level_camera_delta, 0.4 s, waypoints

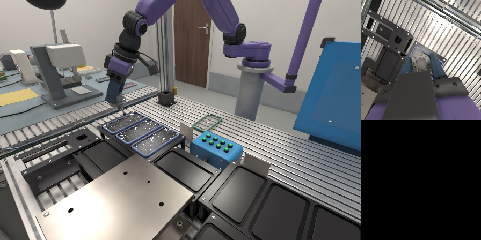R -208 213 515, -43 90 1, 2 0 100, 47. Camera 387, 0 51 86, 100 0 0

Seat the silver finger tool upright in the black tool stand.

R412518414497479529490
